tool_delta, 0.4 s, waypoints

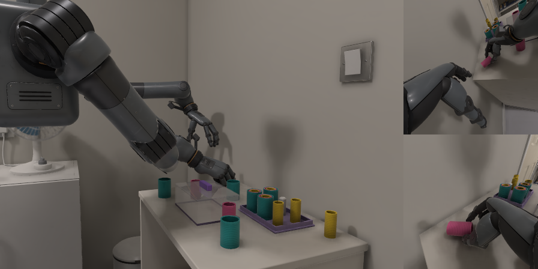R 91 287 1102, 41 76 50, 80 -3 -60, 17, tips 15 21 124, 25 65 125, 6 44 71, -13 40 63. L -5 169 1294, -1 100 0, -86 -1 51, 96, tips 17 13 122, 29 -106 123, 6 -107 125, -18 -107 121. Camera 319, 0 10 99, 100 -1 0

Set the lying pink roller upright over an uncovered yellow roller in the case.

R522519457497483479485t503512498i499488497m500500495r500501495 L500500500
